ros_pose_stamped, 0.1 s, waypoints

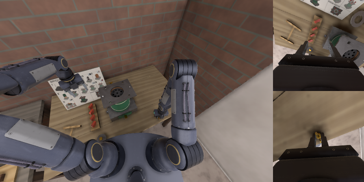R 335 -222 794, 0 0 -100, 0 -100 0, 16. L 425 346 1105, 0 0 -100, 60 -80 0, 72. Base. Camera 45 -4 1592, 60 -4 -80, -6 -100 0
right_pose: {position: {x: 0.3348, y: -0.2215, z: 0.7938}, orientation: {x: -1.000, y: 0.001, z: 0.000, w: 0.001}}
right_gripper: {position: 0.0157}
left_pose: {position: {x: 0.4247, y: 0.3457, z: 1.1050}, orientation: {x: 0.949, y: 0.317, z: 0.000, w: 0.002}}
left_gripper: {position: 0.0721}
base: {forward: 0.0000, left: 0.0000, turn_left: 0.000}

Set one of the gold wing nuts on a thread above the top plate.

right_pose: {position: {x: 0.3366, y: -0.2214, z: 0.8055}, orientation: {x: -1.000, y: 0.001, z: 0.004, w: -0.003}}
right_gripper: {position: 0.0005}
left_pose: {position: {x: 0.4251, y: 0.3447, z: 1.1051}, orientation: {x: 0.949, y: 0.315, z: 0.000, w: 0.001}}
base: {forward: -0.0001, left: 0.0004, turn_left: 0.000}
